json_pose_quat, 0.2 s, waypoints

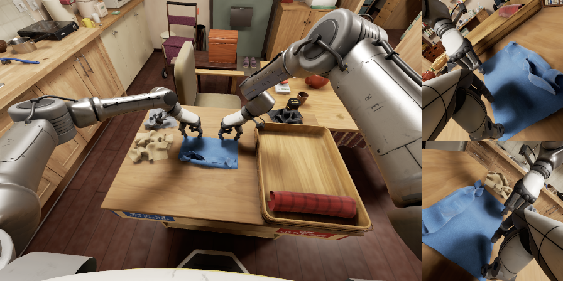R 653 -43 22, 0 0 -100, 2 100 0, 28, tips 13 20 134, 16 82 135, 7 47 80, -11 43 71. L 655 131 22, 0 0 -100, -2 100 0, 29, tips 13 -19 134, 16 -82 135, 7 -47 80, -11 -43 71. Base. Camera 134 6 638, 63 4 -78, 7 -100 0
{"right": {"position": [0.653, -0.043, 0.022], "rotation": [0.001, 0.009, 1.000, 0.000], "gripper": 0.028, "thumb": [0.013, 0.020, 0.134], "index": [0.016, 0.082, 0.135], "middle": [0.007, 0.047, 0.080], "ring": [-0.011, 0.043, 0.071]}, "left": {"position": [0.655, 0.131, 0.022], "rotation": [0.000, 0.011, -1.000, 0.000], "gripper": 0.029, "thumb": [0.013, -0.019, 0.134], "index": [0.016, -0.082, 0.135], "middle": [0.007, -0.047, 0.080], "ring": [-0.011, -0.043, 0.071]}, "base": [0.000, 0.000, 0.000]}

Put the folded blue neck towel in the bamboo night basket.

{"right": {"position": [0.653, -0.043, 0.016], "rotation": [0.002, 0.009, 1.000, 0.000], "thumb": [0.014, 0.020, 0.134], "index": [0.017, 0.082, 0.136], "middle": [0.007, 0.047, 0.081], "ring": [-0.011, 0.044, 0.071]}, "left": {"position": [0.655, 0.132, 0.016], "rotation": [-0.001, 0.011, -1.000, 0.000], "index": [0.016, -0.082, 0.136], "middle": [0.007, -0.047, 0.081]}}
